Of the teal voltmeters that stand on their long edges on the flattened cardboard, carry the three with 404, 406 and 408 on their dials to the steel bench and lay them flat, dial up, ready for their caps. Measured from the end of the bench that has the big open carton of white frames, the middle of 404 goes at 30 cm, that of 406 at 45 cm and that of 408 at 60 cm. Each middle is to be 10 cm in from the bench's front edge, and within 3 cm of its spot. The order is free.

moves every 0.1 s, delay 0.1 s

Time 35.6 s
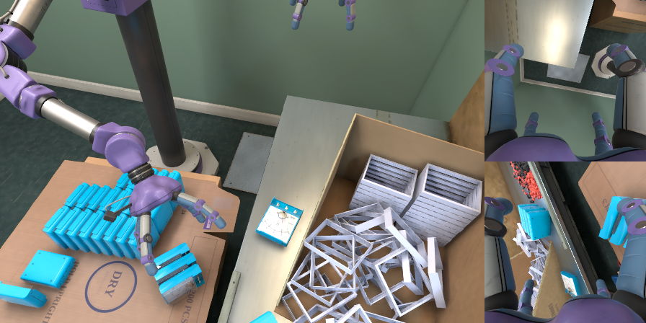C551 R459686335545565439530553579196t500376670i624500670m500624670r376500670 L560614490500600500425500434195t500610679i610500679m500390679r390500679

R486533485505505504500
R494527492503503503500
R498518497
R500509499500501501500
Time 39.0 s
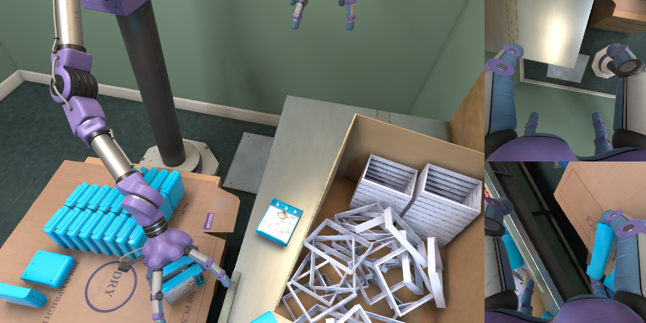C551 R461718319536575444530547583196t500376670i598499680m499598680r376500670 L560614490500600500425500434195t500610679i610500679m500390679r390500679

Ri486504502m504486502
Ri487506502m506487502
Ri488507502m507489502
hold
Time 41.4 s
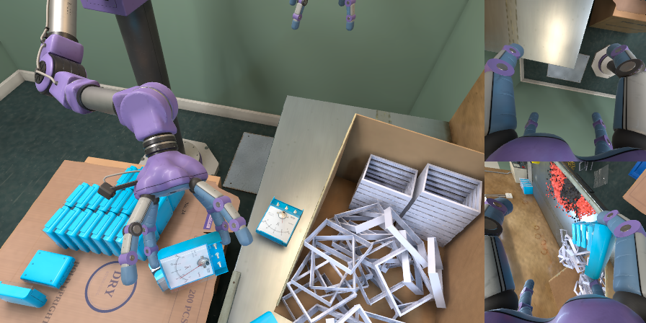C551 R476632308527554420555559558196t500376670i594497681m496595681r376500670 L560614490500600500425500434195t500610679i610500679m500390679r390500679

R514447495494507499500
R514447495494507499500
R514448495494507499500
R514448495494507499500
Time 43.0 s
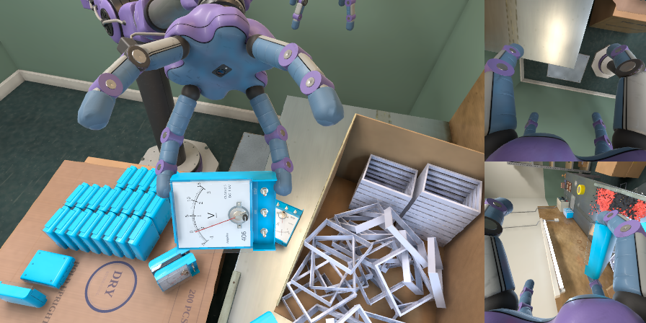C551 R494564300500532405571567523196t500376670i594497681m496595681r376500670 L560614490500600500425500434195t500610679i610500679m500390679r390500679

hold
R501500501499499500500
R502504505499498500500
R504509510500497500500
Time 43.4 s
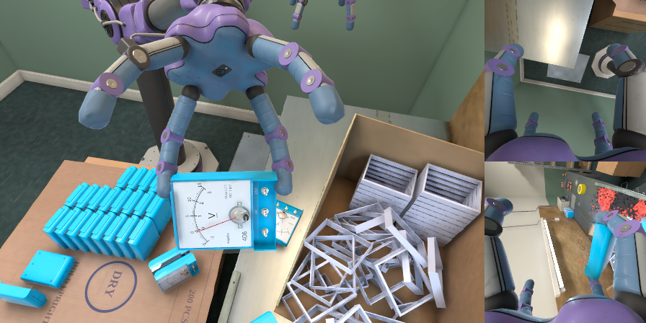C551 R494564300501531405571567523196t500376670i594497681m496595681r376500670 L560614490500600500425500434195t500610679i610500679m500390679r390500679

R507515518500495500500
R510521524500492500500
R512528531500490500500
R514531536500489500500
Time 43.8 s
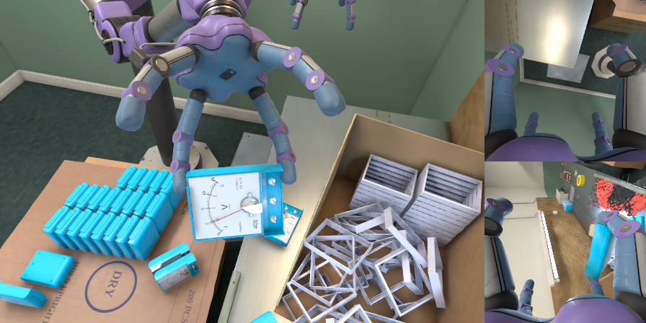C551 R498571309510531405568567529196t500376670i594497681m496595681r376500670 L560614490500600500425500434195t500610679i610500679m500390679r390500679

R516534539500488501500
R517535540501487501500
R517535540501487500500
R516535539501487500500
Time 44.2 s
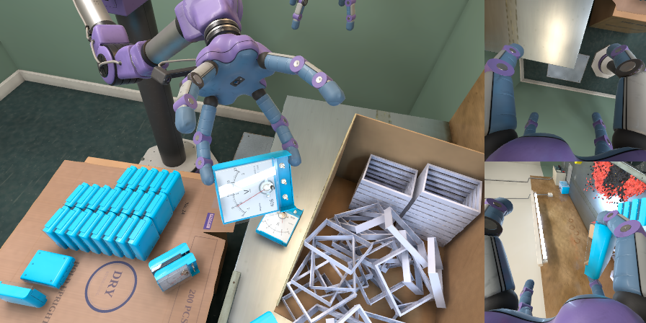C551 R505585325526531408562568540196t500376670i594497681m496595681r376500670 L560614490500600500425500434195t500610679i610500679m500390679r390500679

R517535539500487500500
R517535539500487500500
R517535540501487500500
R517535539501487500500
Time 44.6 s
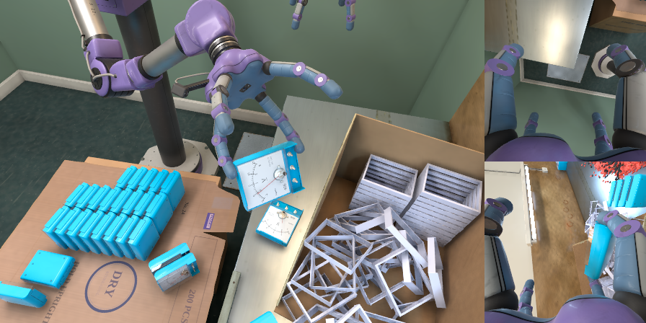C551 R513600342542530414554568550196t500376670i594497681m496595681r376500670 L560614490500600500425500434195t500610679i610500679m500390679r390500679

R517536539501487500500
R517536538500487500500
R517536539500487500500
R518536539501487500500
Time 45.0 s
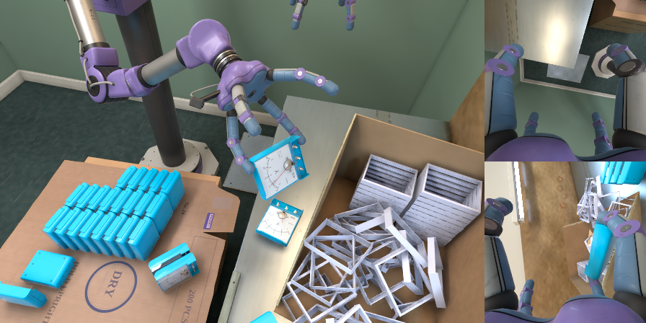C551 R520614359556530423544568559196t500376670i594497681m496595681r376500670 L560614490500600500425500434195t500610679i610500679m500390679r390500679

R518536538501487500500
R518537537500487500500
R517537536500487500500
R518538537500487500500
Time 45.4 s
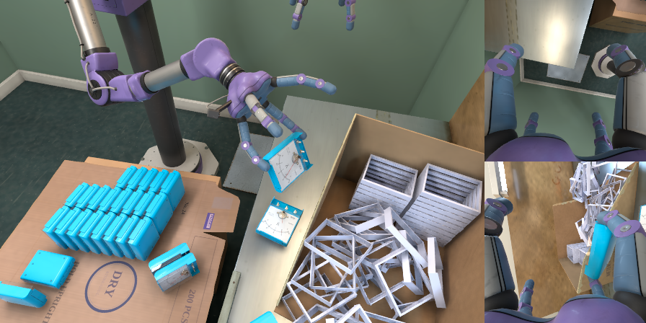C551 R528630375569531434532568566196t500376670i594497681m496595681r376500670 L560614490500600500425500434195t500610679i610500679m500390679r390500679

R518538536500488500500
R519539534501488500500
R519540531501488500500
R519542527500490500500
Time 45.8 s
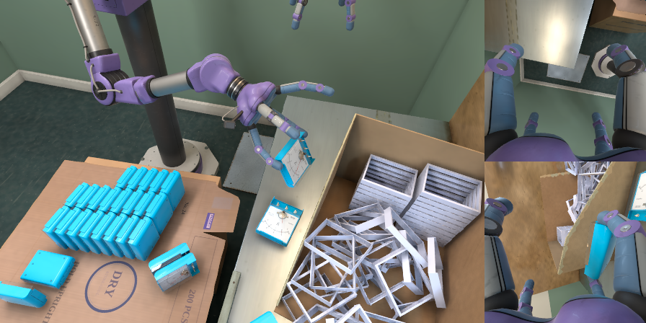C551 R536646390579531447520568571196t500376670i594497681m496595681r376500670 L560614490500600500425500434195t500610679i610500679m500390679r390500679

R519543515500493500500
R518542502
R515537495
R511532495
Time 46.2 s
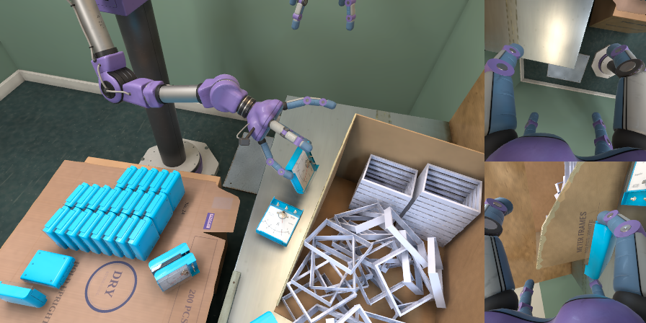C551 R544663395583531454515568572196t500376670i594497681m496595681r376500670 L560614490500600500425500434195t500610679i610500679m500390679r390500679

R508526495
R505521496
R503515498
R501511499
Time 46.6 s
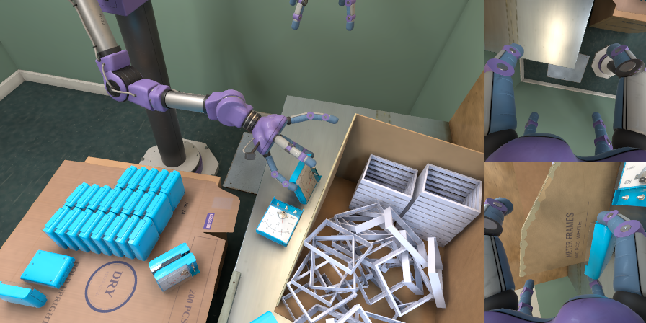C551 R547674394583531454515568572196t500376670i594497681m496595681r376500670 L560614490500600500425500434195t500610679i610500679m500390679r390500679

R496507502
R491504505
R488505506
R488505506
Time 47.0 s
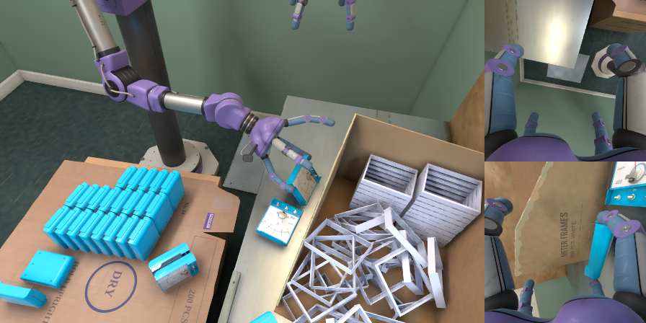C551 R545676395583531454515568572196t500376670i594497681m496594681r376500670 L560614490500600500425500434195t500610679i610500679m500390679r390500679

R488507506500499500500
R487508507
R487509507
R488510507
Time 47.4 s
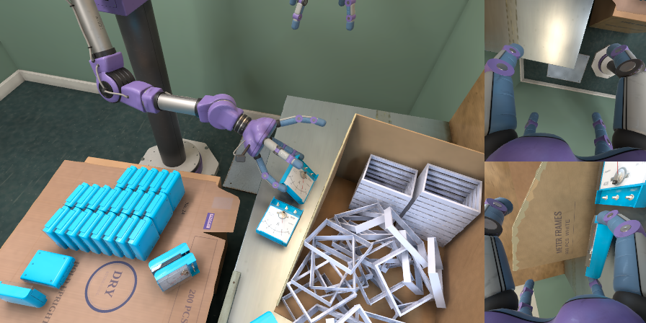C551 R540679398583531454514568572196t500376670i594497681m496594681r376500670 L560614490500600500425500434195t500610679i610500679m500390679r390500679

R489512506
R489515506
R491517505
R493518504
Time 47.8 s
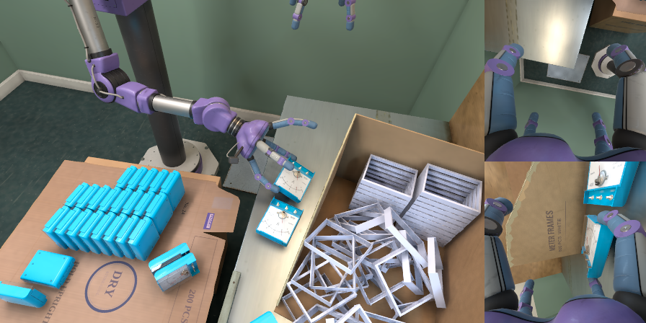C551 R535685400583531454514568572196t500376670i594497681m496594681r376500670 L560614490500600500425500434195t500610679i610500679m500390679r390500679

R495518502
R497516501
R498510501
hold
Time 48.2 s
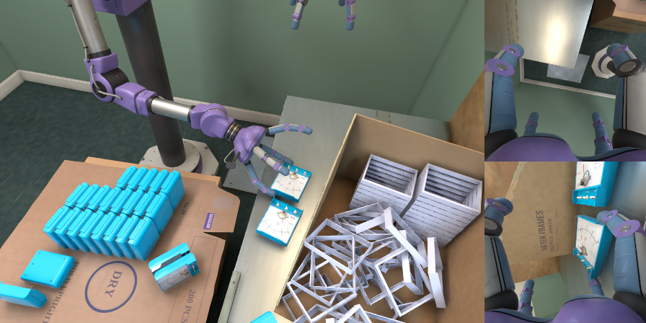C551 R533691401584531454514568572196t500376670i593496681m495593681r376500670 L560614490500600500425500434195t500610679i610500679m500390679r390500679

hold
hold
R500503500501501500500i495504501m504496501
Ri501500500m500501500
R499502500t500498499i502501500m500502500r498500498
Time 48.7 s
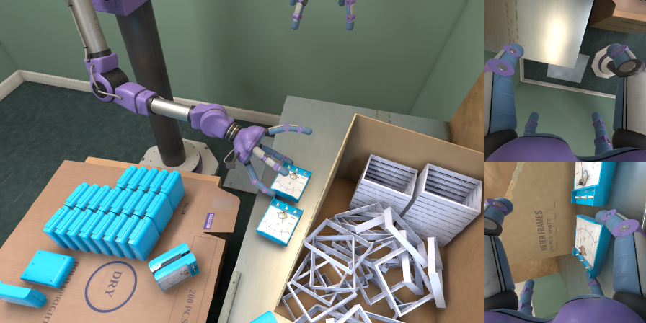C551 R533691401583531454515567573196t500376670i592493682m494592682r376500670 L560614490500600500425500434195t500610679i610500679m500390679r390500679

R498499500t500495498i505502500m500505500r495500496
R496492501t500494496i520504495m503520495r489500493
R494485503i531505488m505530489r487500493
R489476506t500501500i525504489m505525489r493500496
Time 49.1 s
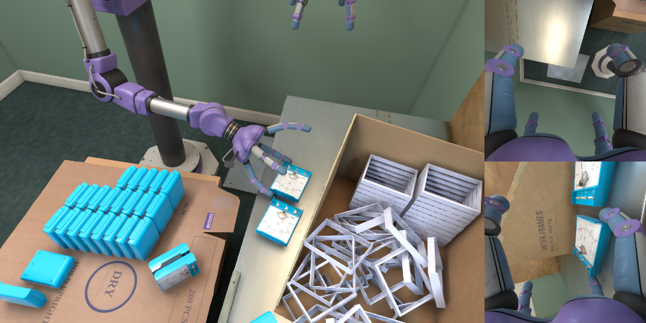C551 R532690402583531454515567573196t500371667i604496680m495604680r369500665 L560614490500600500425500434195t500610679i610500679m500390679r390500679

R484469508501502501500t500503502r501500500
R476465505502504504500t500504503i504501497m502505496r508500503
R470466498503506505500t500503503i501501499r510500506
R464478484504508506500t500503502r509500506
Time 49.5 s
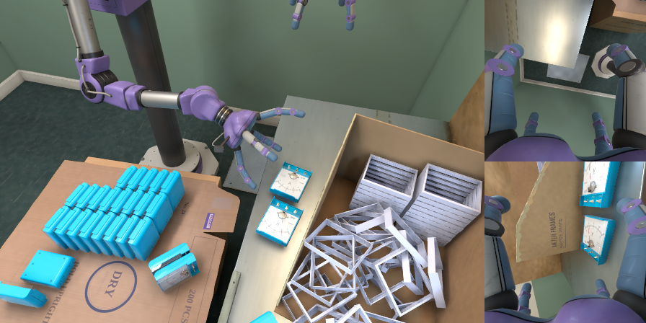C551 R524677404580535451515566573196t500374668i623499670m499623670r369500665 L560614490500600500425500434195t500610679i610500679m500390679r390500679

R461491471504509506500
R461499463504509506500r503500502
R462503460504508506500
R463505460504508505500
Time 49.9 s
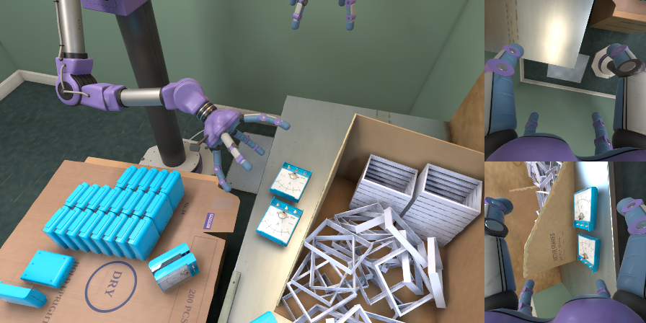C551 R508674392571544445519563575196t500376670i623500670m500624670r376500670 L560614490500600500425500434195t500610679i610500679m500390679r390500679

R463507459504508505500
R463508459504508505500
R464508459504508505500
R464509460504508505500
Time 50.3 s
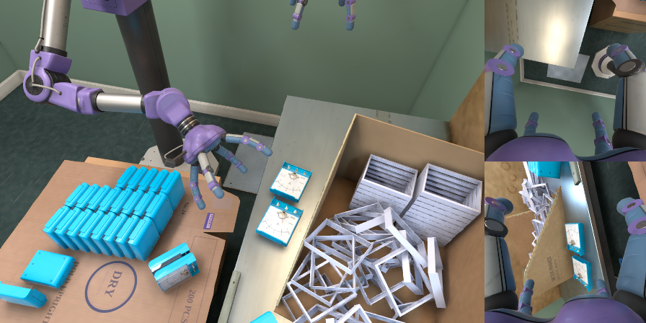C551 R492677375561552440524560576196t500376670i623500670m500624670r376500670 L560614490500600500425500434195t500610679i610500679m500390679r390500679

R464509460504508505500
R463510461504507505500
R463512461505507504500
R463515462505507504500
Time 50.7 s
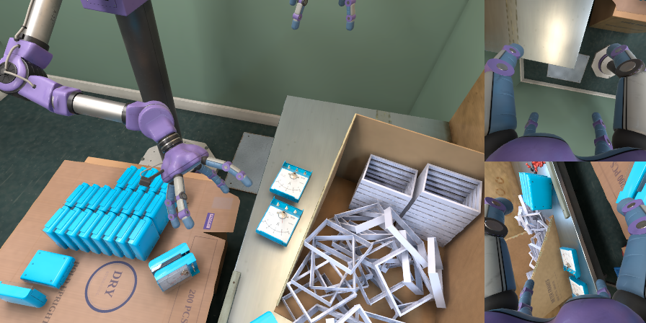C551 R476681358551559438528557577196t500376670i623500670m500624670r376500670 L560614490500600500425500434195t500610679i610500679m500390679r390500679

R463516464505507505500
R462519466505506505500
R463523470506505504500
R468525477505504504500
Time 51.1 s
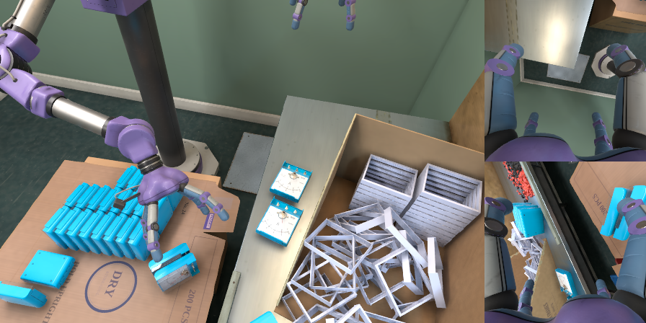C551 R460689343542567438533553579196t500376670i623500670m500624670r376500670 L560614490500600500425500434195t500610679i610500679m500390679r390500679

R475524485504502504500
R483519492503501503500
R490514497
R496508500501500501500
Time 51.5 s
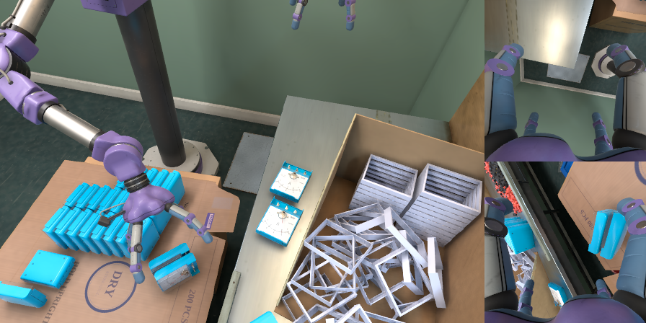C551 R450698338537572441533549581196t500376670i623500670m500624670r376500670 L560614490500600500425500434195t500610679i610500679m500390679r390500679

R498504500
hold
hold
hold
R502503497
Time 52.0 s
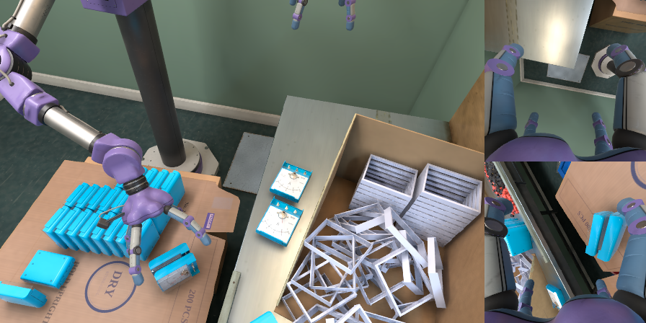C551 R450700338537572441532549581196t500376670i623500670m500624670r376500670 L560614490500600500425500434195t500610679i610500679m500390679r390500679

R503507494501501500500
R506513490
R508518487501500500500
R509522486501500500500
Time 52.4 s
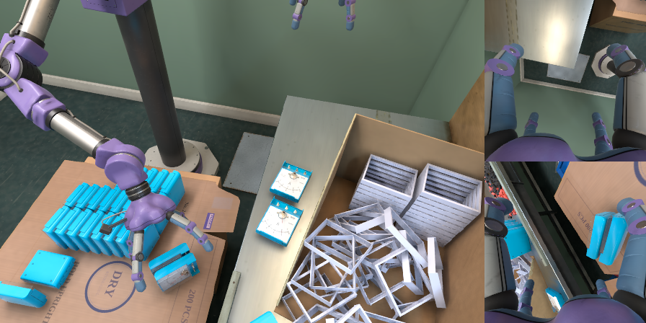C551 R451704335537573442533548581196t500376670i623500670m500624670r376500670 L560614490500600500425500434195t500610679i610500679m500390679r390500679

R508524486501500501500
R508524488
R507523490500500500500
R505518493
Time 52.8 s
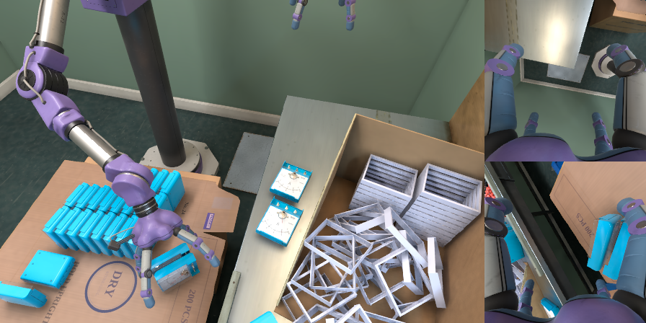C551 R455714329536575444532547583196t500376670i623500670m500624670r376500670 L560614490500600500425500434195t500610679i610500679m500390679r390500679

R502513496
R501507498
hold
hold
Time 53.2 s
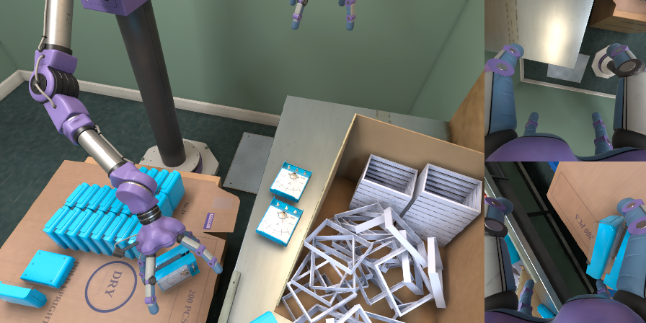C551 R456718327536574444532547582196t500376670i623500670m500624670r376500670 L560614490500600500425500434195t500610679i610500679m500390679r390500679

hold
Ri488500506m500488506
Ri487500506m500487506
Ri487500506m500487506
Ri487500505m500487505
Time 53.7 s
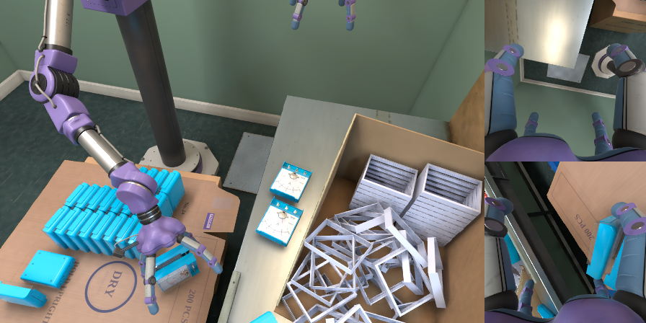C551 R456718327536574444532547582196t500376670i614500675m500614675r376500670 L560614490500600500425500434195t500610679i610500679m500390679r390500679

Ri487500504m500487504
Ri487500504m500487504
Ri486500503m500486503
Ri486501503m500486503
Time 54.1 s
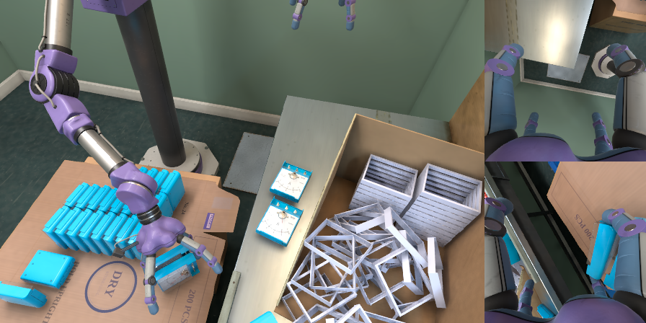C551 R456718327536574444532547582196t500376670i600499680m499600679r376500670 L560614490500600500425500434195t500610679i610500679m500390679r390500679

Ri486502503m501486503
Ri486504502m504486502
Ri487506502m506488502
Ri488507502
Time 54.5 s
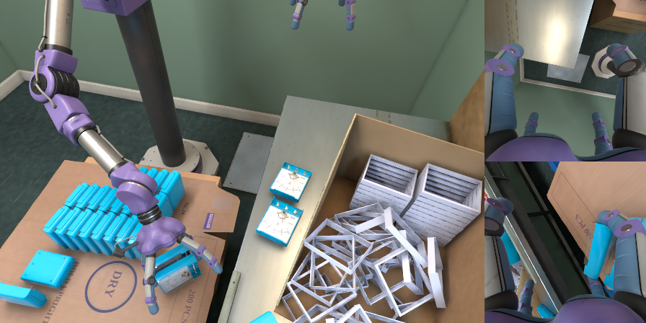C551 R456718327536574444532547582196t500376670i595496681m496594681r376500670 L560614490500600500425500434195t500610679i610500679m500390679r390500679

hold
R501496500
R502490499
R502480497500499501500
R503469495499499501500
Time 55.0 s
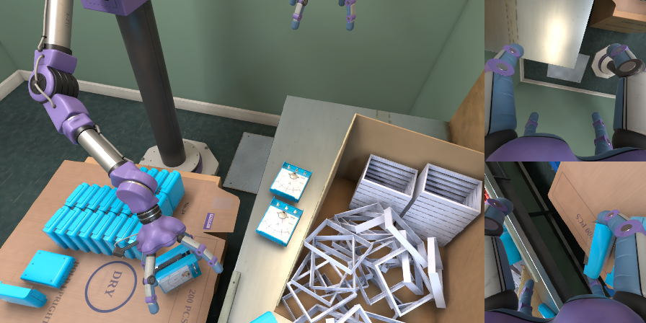C551 R456717327536574443532547582196t500376670i595497681m496594681r376500670 L560614490500600500425500434195t500610679i610500679m500390679r390500679

R504458494498500499500
R504450495498500498500
R506445496497501498500
R509444497496502498500
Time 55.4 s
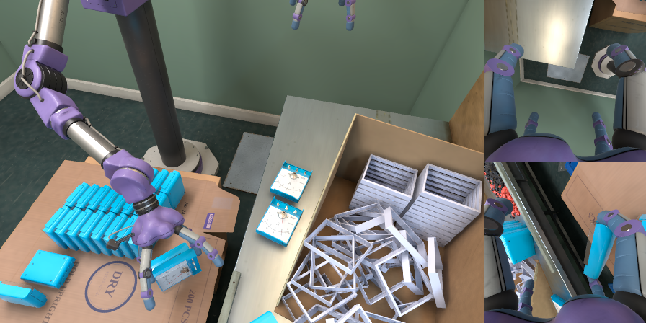C551 R458701325537572442532549581196t500376670i595497681m496594681r376500670 L560614490500600500425500434195t500610679i610500679m500390679r390500679

R512444498496503497500
R513444499496504497500
R514444499495505498500
R515445499495505498500
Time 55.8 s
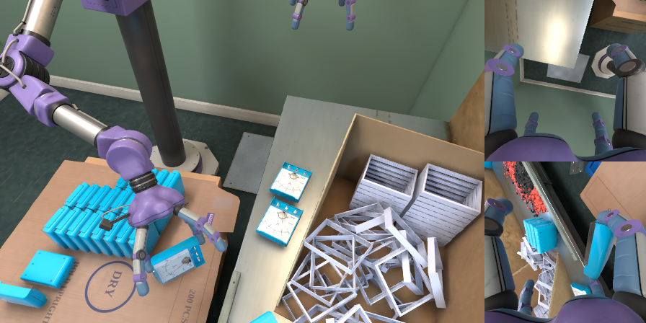C551 R462677324537567436538552576196t500376670i595497681m496594681r376500670 L560614490500600500425500434195t500610679i610500679m500390679r390500679

R515445499495504497500
R515445500495504497500
R515444500495505498500
R516445500495505498500
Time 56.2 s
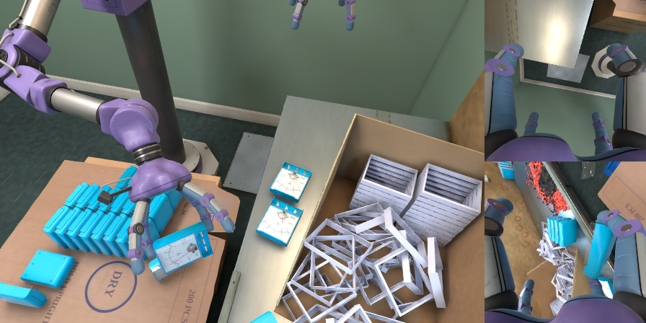C551 R468654324535561429545556570196t500376670i595497681m496594681r376500670 L560614490500600500425500434195t500610679i610500679m500390679r390500679

R516446500495505498500
R516445500495505498500
R517445500495505498500
R517445500494505498500
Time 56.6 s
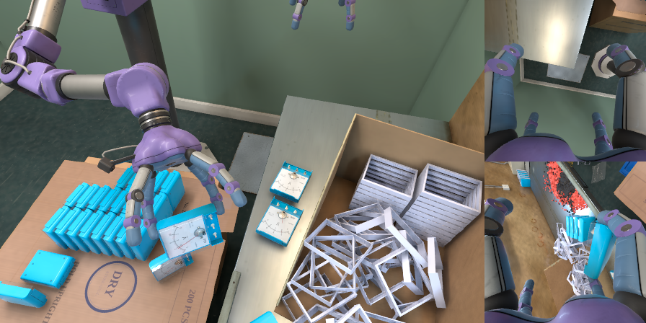C551 R474630323531555423551559563196t500376670i595497681m496594681r376500670 L560614490500600500425500434195t500610679i610500679m500390679r390500679

R516446501494505498500
R517446501494506498500
R517446501494506499500
R518446501494506499500
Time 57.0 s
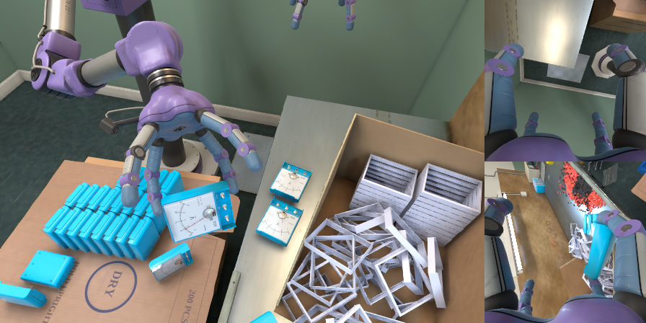C551 R481607323527548417557562554196t500376670i595497681m496594681r376500670 L560614490500600500425500434195t500610679i610500679m500390679r390500679

R517445501494505499500
R517445501494505498500
R517446501493506498500
R518447501493506499500
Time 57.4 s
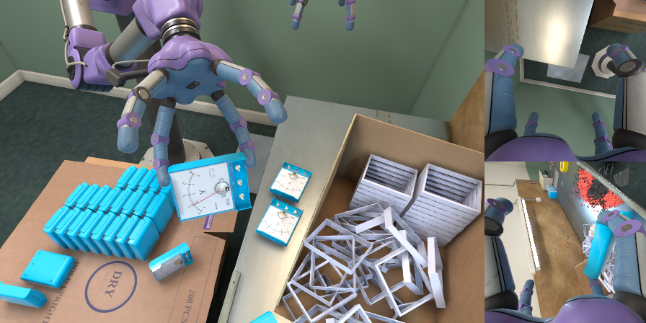C551 R488584323522541412562564545196t500376670i595497681m496594681r376500670 L560614490500600500425500434195t500610679i610500679m500390679r390500679

R517451501494505499500
R514457501495504499500
R511467501496504499500
R509476501496503499500
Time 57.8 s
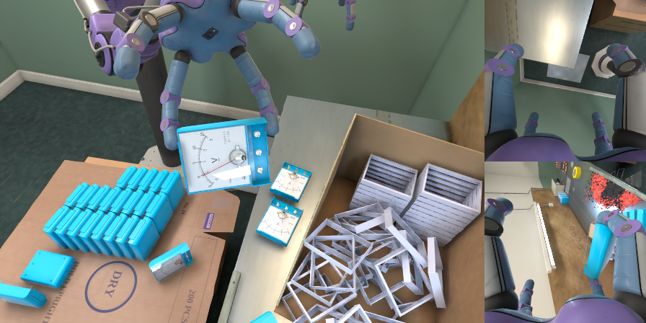C551 R494563323516535408565567536196t500376670i595497681m496594681r376500670 L560614490500600500425500434195t500610679i610500679m500390679r390500679

R506485501
R502493500
hold
hold
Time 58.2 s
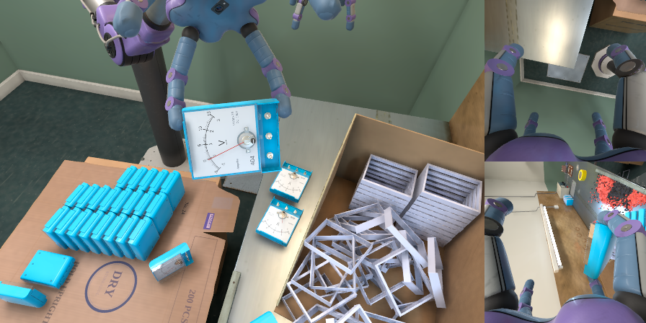C551 R497556324514531406567567532196t500376670i595497681m496594681r376500670 L560614490500600500425500434195t500610679i610500679m500390679r390500679

hold
hold
R502504505500499500500
R505509510500498500500
